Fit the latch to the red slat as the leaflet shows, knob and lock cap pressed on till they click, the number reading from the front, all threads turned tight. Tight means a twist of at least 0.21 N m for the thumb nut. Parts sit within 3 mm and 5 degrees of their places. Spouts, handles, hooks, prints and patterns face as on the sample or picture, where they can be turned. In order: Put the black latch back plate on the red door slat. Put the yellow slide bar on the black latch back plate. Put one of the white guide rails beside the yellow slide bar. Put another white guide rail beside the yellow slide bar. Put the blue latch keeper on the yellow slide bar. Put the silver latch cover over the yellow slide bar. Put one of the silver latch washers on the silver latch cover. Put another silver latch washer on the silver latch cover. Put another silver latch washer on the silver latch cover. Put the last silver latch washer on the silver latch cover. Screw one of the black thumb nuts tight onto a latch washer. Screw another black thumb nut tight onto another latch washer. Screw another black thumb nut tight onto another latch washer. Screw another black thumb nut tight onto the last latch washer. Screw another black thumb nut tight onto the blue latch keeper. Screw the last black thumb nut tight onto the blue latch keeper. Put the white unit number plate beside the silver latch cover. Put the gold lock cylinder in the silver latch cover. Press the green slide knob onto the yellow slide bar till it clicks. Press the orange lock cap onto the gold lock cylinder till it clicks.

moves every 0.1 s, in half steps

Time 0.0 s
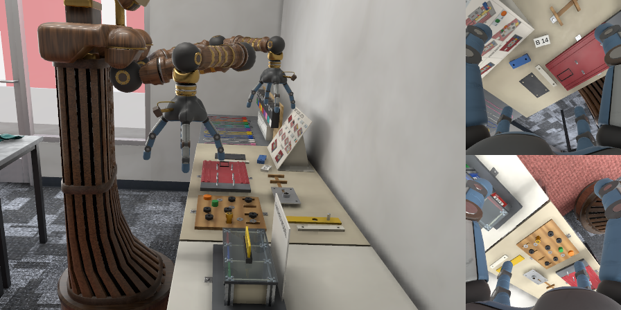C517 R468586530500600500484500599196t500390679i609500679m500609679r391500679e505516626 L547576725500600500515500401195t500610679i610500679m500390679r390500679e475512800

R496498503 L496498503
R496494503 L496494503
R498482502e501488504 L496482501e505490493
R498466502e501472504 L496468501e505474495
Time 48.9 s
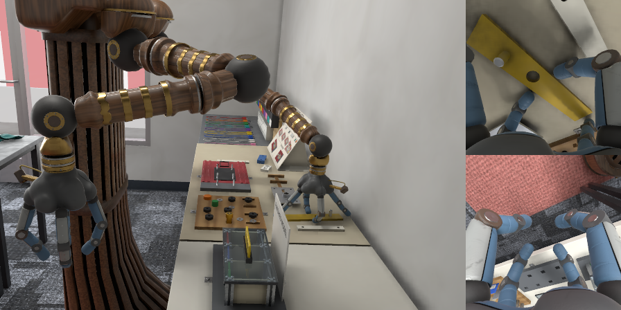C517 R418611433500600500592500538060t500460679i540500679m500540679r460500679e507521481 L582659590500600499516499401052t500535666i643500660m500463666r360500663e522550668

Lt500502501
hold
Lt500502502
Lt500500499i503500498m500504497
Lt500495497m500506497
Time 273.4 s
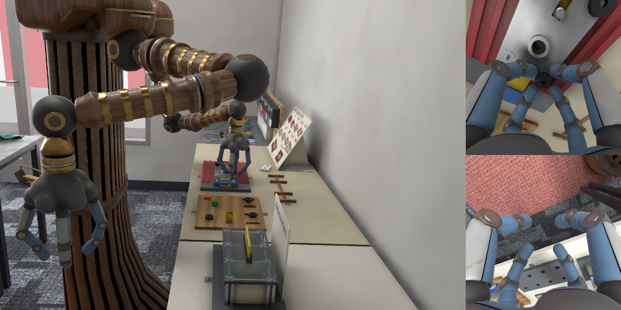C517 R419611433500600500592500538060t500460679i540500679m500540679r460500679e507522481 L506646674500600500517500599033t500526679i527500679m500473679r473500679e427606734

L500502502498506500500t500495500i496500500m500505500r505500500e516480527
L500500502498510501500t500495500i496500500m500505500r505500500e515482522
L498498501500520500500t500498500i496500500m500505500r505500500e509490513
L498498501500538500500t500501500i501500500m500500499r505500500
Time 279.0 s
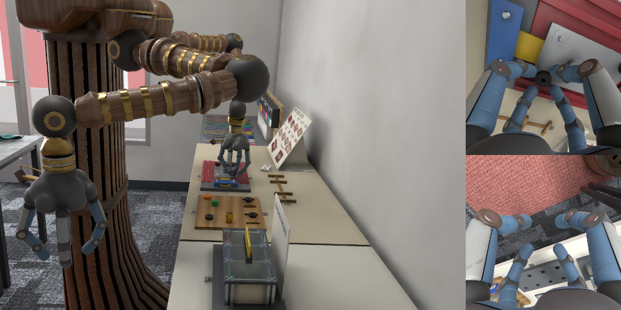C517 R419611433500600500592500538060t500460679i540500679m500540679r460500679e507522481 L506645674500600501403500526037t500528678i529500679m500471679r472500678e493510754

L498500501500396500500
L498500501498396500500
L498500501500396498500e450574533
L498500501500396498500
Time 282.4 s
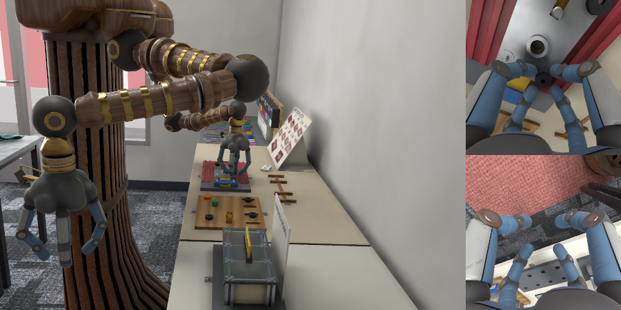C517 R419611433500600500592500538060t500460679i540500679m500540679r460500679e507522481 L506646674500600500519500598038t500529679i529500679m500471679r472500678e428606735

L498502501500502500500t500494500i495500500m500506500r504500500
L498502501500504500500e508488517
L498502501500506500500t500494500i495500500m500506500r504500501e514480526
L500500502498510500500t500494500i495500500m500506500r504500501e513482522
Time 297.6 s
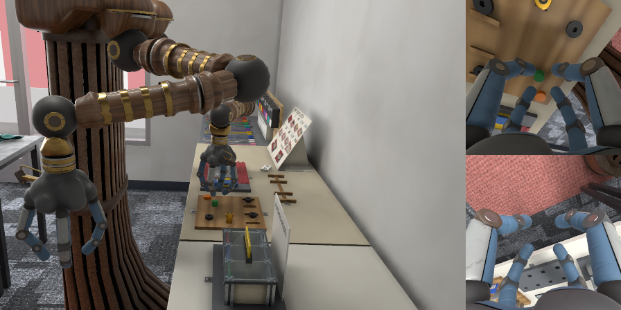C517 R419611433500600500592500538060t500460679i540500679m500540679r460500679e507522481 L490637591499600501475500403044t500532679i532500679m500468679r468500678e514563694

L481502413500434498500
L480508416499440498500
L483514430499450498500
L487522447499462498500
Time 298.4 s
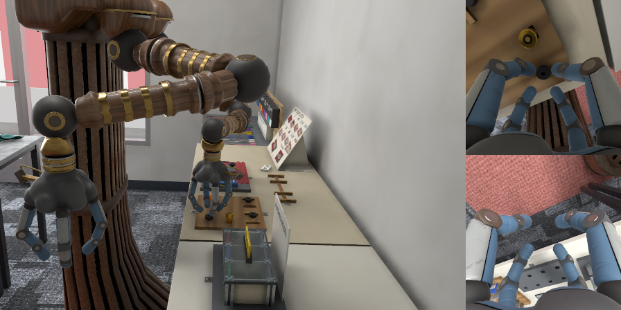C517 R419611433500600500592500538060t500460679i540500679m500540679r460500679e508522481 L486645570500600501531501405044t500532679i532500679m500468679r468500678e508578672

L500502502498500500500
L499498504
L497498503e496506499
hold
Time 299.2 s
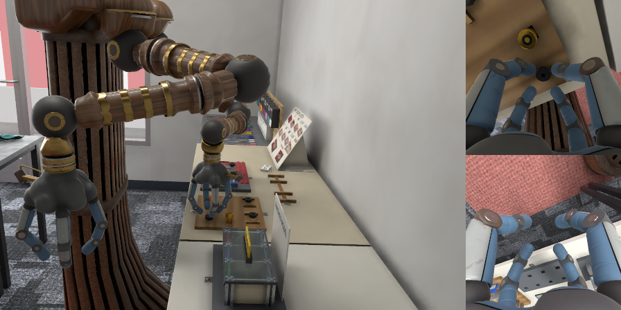C517 R419611433500600500592500538060t500460679i540500679m500540679r460500679e508522481 L486647570500600500530500405044t500532679i532500679m500468679r468500678e507579672

L497520503
L498520501
L498516501
L498510501
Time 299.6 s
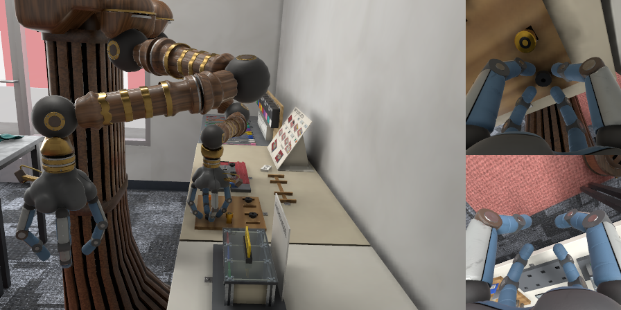C517 R419611433500600500592500538060t500460679i540500679m500540679r460500679e508522481 L486651570500600500530500405044t500532679i532500679m500468679r468500678e506581673

L500506502
hold
L498500501
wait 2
Lt500498500i497500500m500503500r502500500
Lt500495500i495500500m500505500r504500500
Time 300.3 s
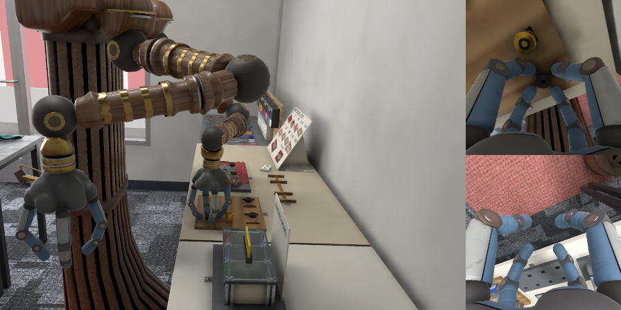C517 R419611433500600500592500538060t500460679i540500679m500540679r460500679e508522481 L486652570500600500530500405043t500532679i531500679m500469679r468500678e505581673

Li495500500m500505500
Lt500495500i494500500m500505500r504500500
Lt500496500i494500500m500505500r504500500
Lt500496500i494500500m500505500r504500500
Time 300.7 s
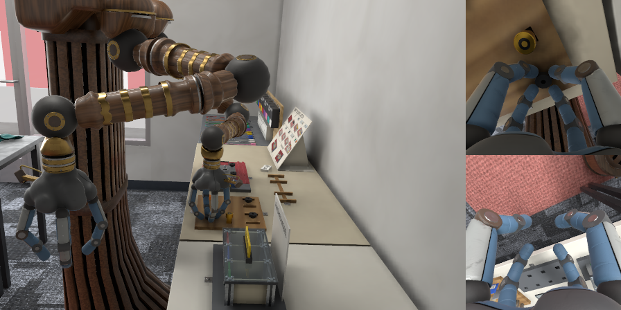C517 R419611433500600500592500538060t500460679i540500679m500540679r460500679e508522481 L486652570500600500530500405031t500525679i524500679m500475679r473500679e505581673

Lt500496500i494500499m500506499r505500500
Lt500495500i494500499m500506499r505500500
Lt500499500i498500499m500502499r501500500
Lt500495497i491500495m500509495r508500496
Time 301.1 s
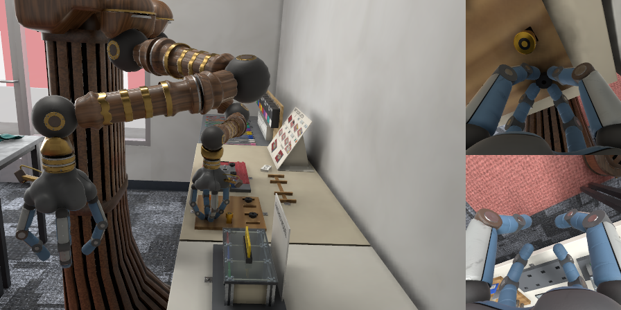C517 R419611433500600500592500538060t500460679i540500679m500540679r460500679e508522481 L486652570500600500530500405025t500523680i521500680m500478680r476500680e505581673

Lt500490493i483500490m500517490r516500491
Lt500486492i479500488m501521488r520500488
L498496501
L497484503i481501489
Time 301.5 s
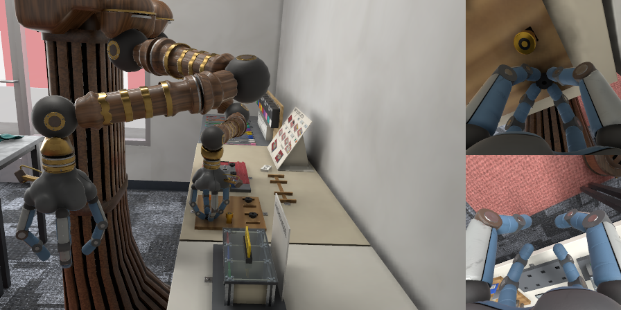C517 R419611433500600500592500538060t500460679i540500679m500540679r460500679e508522481 L486652570500600500530500405022t500522678i519499678m499479678r477501678e505581673

L499470504500498498500t500490495i484501492m502516492r515499492
L498462514500490500500t500492496i487501493m502513493r512499494
L497462526500480500500
L500466549500468500500t500490495i485501492m501514493r514499493
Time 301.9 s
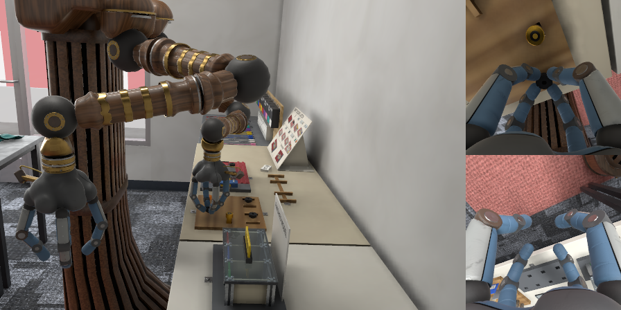C517 R419611433500600500592500538060t500460679i540500679m500540679r460500679e508522481 L486645573500600500538500407023t500522678i520500678m499479678r477500678e506580675

L501474568500458500500t500489494i483501491m501516491r516499492e492502562
L499482584502450500500t500488494i481501490m501518490r518499491e495494575
L500486591502444500500t500487493i481501489m502519489r519499490e498484582
L501490591502440500500e492484587
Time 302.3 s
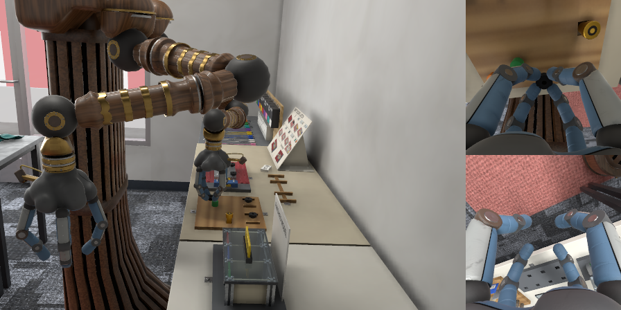C517 R419611433500600500592500538060t500460679i540500679m500540679r460500679e507522481 L486640590500600499569499427023t500522678i519500678m499479678r477500678e505579692

L501492591502438500500r519498490e480494588
L500492591502436500500e482486586
L500492589502436500500e474490586
L500492589502436500500e470486585
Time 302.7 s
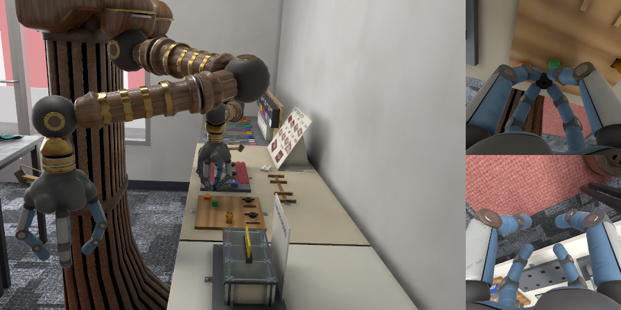C517 R419611433500600500592500538060t500460679i540500679m500540679r460500679e507522481 L487638609500600499595499467022t500522678i519500678m500479678r477500678e499577713

L500492589502434500500e468480585
L500492589501434502500e452492585
L501492587501434502500e438504583
L501492587502434500500e450480582
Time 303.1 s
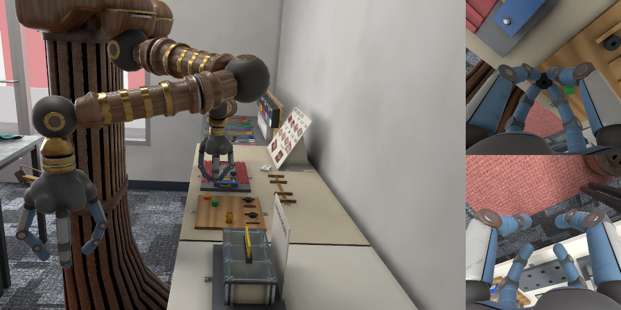C517 R419611433500600500592500538060t500460679i540500679m500540679r460500679e507522481 L487637628500600499598500518022t500522678i519500678m500479678r477500678e488575733

L500492589502434500500e446474581
L500492589502436500500
L500492589502438500500
L501492591502438500500
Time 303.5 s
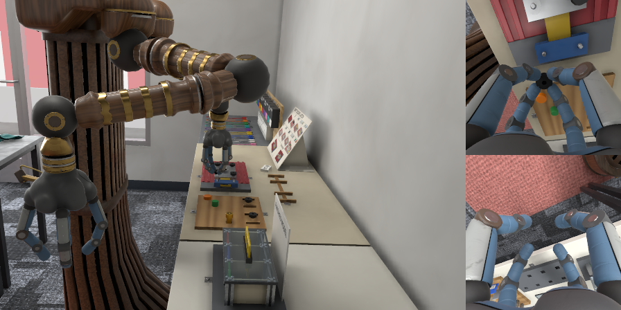C517 R419611433500600500592500538060t500460679i540500679m500540679r460500679e507522481 L488635648500600499578500563022t500522678i519500678m500479678r477500678e471572751

L500494591502440500500
L501498587502446500500
L500504581500454500500
L500514564500462500500i481502489m502518490
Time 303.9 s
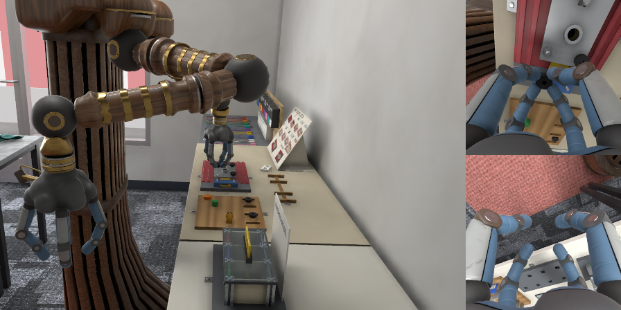C517 R419611433500600500592500538060t500460679i540500679m500540679r460500679e507522481 L488635667500600499546501589022t500522678i519500678m500479678r477500678e449571763

L499522545502472500500e443508512
L498528524502480500500
L499528510502488499500
L499518504
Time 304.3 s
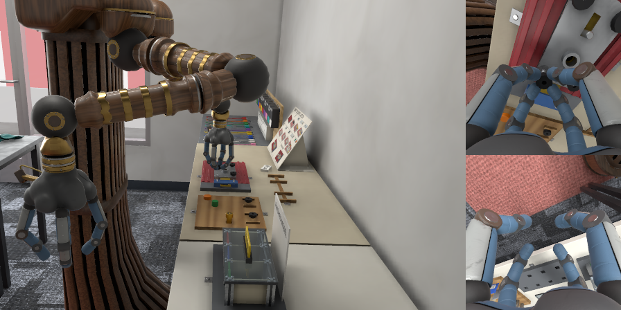C517 R419611433500600500592500538060t500460679i540500679m500540679r460500679e507522481 L488641673500600500530500595022t500522678i519500678m500479678r477500678e439573765

L498504501500498500500
hold
hold
L496504501
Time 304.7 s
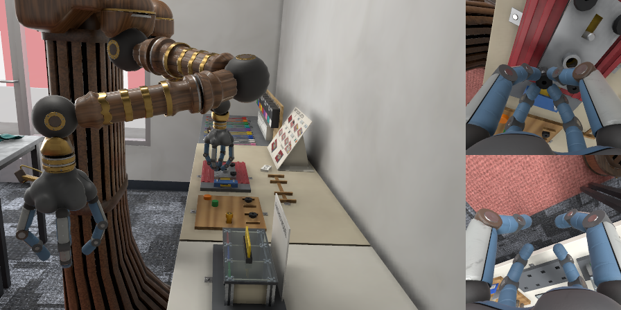C517 R419611433500600500592500538060t500460679i540500679m500540679r460500679e507522481 L488641673500600500529500596022t500522678i519500678m500479678r477500678e439573765

L496510501
L496514501
L498516501
L498514501
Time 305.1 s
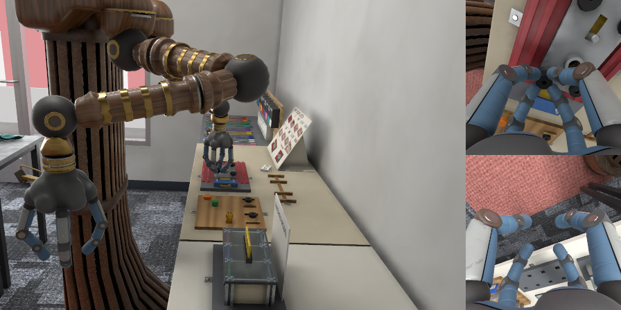C517 R419611433500600500592500538060t500460679i540500679m500540679r460500679e507522481 L488644673500600500529500596022t500522678i519500678m500479678r477500678e438574765

L498510501
hold
hold
hold
L498502501500546500500
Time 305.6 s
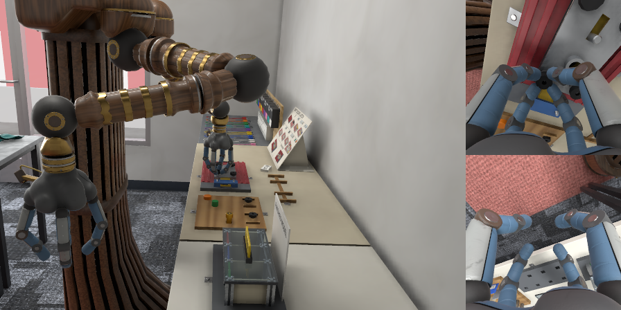C517 R419611433500600500592500538060t500460679i540500679m500540679r460500679e507522481 L488645673500600500529500596022t500522678i519500678m500479678r477500678e438574764

L498502501500592500500
L498500501500610500500
L498500501498610500500
L498500501498610501500
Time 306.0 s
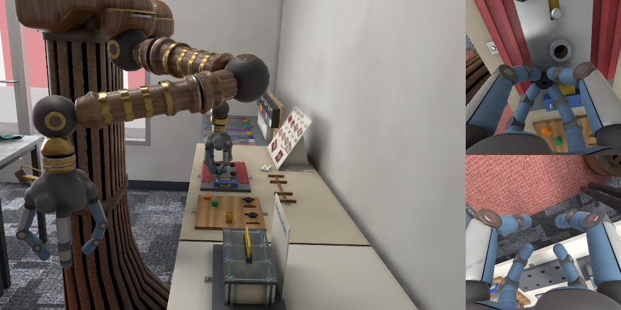C517 R419611433500600500592500538060t500460679i540500679m500540679r460500679e508522481 L488645673501600500587499549022t500522678i519500678m500480678r477500678e454555770

L496500499498610501500
L496500499500610500500
L496500499500608500500
L496500499498608501500
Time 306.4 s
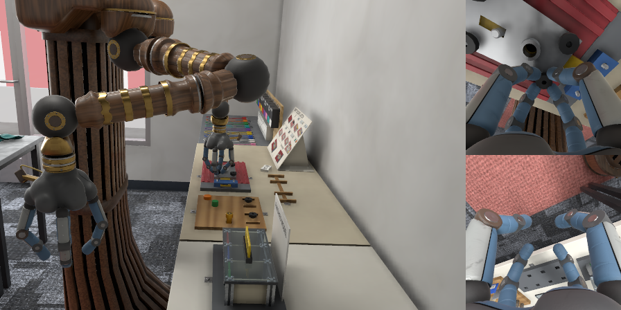C517 R419611433500600500592500538060t500460679i540500679m500540679r460500679e507522481 L488645673501600501595500468022t500522678i520500678m500480678r478500678e473535768

L494500500498610501500
L494500500500610502500
L494500500500608502500
L494500500500608502500
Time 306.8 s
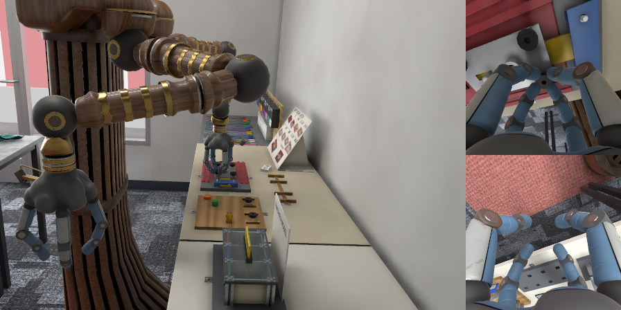C517 R419611433500600500592500538060t500460679i540500679m500540679r460500679e507522481 L488645673500600500540500408022t500522678i520501678m501480678r478500678e488516759

L494500500500610502500e571422431
L494500500500610502500e569424423
L493500502500608502500
L493500502500602502500e534460455
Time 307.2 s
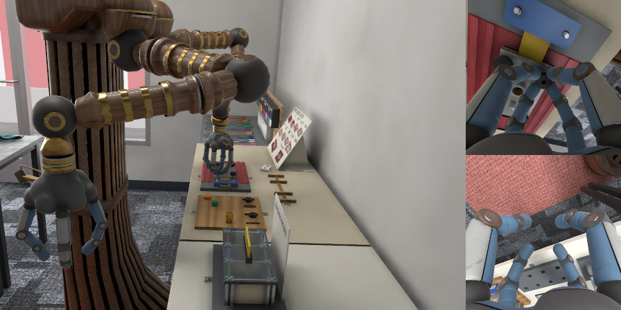C517 R419611433500600500592500538060t500460679i540500679m500540679r460500679e507522481 L488645673500600500459500409022t500522678i520501679m501479678r478500678e502500744

L493500502500596502500e511492482
L493500502500594502500e503500497
L493500502500596500500e503502497
L493500502500594500500e503500497
